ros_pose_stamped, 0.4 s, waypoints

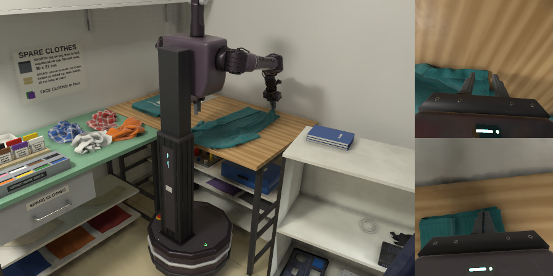R 697 -114 868, 38 0 -93, 0 -100 0, 2. L 268 179 882, 4 0 -100, 94 33 3, 40. Base. Camera -1246 -1131 1661, 70 57 -43, 64 -77 2
right_pose: {position: {x: 0.6973, y: -0.1137, z: 0.8682}, orientation: {x: 0.981, y: -0.002, z: 0.193, w: 0.001}}
right_gripper: {position: 0.0025}
left_pose: {position: {x: 0.2683, y: 0.1790, z: 0.8820}, orientation: {x: 0.577, y: 0.816, z: 0.010, w: 0.015}}
left_gripper: {position: 0.0399}
base: {forward: 0.0000, left: 0.0000, turn_left: 0.000}

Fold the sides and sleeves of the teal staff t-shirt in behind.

right_pose: {position: {x: 0.6990, y: -0.1129, z: 0.8682}, orientation: {x: 0.981, y: -0.002, z: 0.193, w: 0.000}}
right_gripper: {position: 0.0052}
left_pose: {position: {x: 0.2684, y: 0.1792, z: 0.8819}, orientation: {x: 0.578, y: 0.816, z: 0.010, w: 0.016}}
base: {forward: 0.0001, left: 0.0000, turn_left: 0.000}
